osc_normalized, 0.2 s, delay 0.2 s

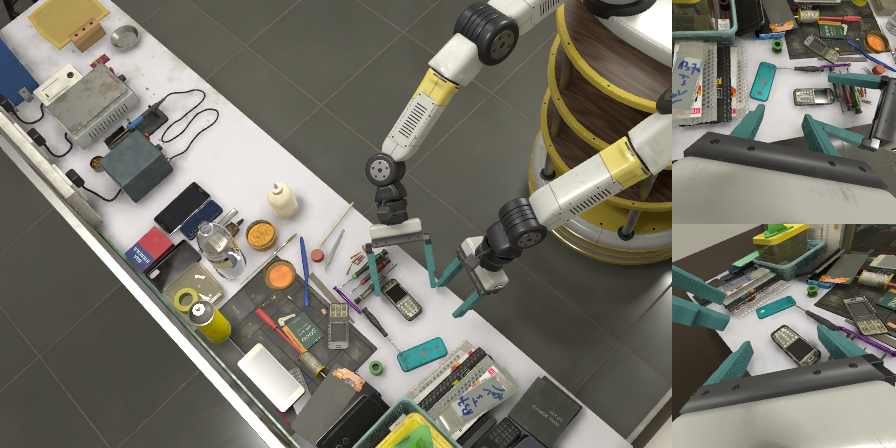R 922 -32 41, 52 68 -52, 79 -61 0, 110. L 885 72 91, 54 -21 -82, -36 -93 0, 64. Camera 1282 469 1606, -21 -41 -89, -71 68 -15

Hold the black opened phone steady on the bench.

[0.000, 0.005, -0.044, -0.001, -0.008, -0.011, -0.62, 0.000, 0.000, 0.000, 0.000, 0.000, 0.000, -0.17]
